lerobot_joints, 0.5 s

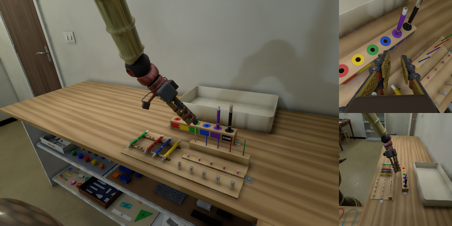R joints -8 33 41 73 -66 40 109, 711 -63 98, 27 -56 -79, -74 -64 20, 24. Torso joints 293. Base. Camera 100 -235 436, 83 35 -44, 36 -93 -7
{"j1.pos": -8.5, "j2.pos": 33.4, "j3.pos": 41.1, "j4.pos": 72.8, "j5.pos": -65.6, "j6.pos": 40.5, "j7.pos": 108.6, "grip.pos": 18, "t1.pos": 293.0, "forward.pos": 0.0, "left.pos": 0.0, "turn_left.pos": 0.0}

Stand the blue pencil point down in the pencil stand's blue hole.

{"j1.pos": -2.4, "j2.pos": 38.4, "j3.pos": 24.9, "j4.pos": 79.5, "j5.pos": -21.9, "j6.pos": 37.8, "j7.pos": 48.4, "grip.pos": 18, "t1.pos": 292.9, "forward.pos": 0.1, "left.pos": 0.0, "turn_left.pos": 0.0}
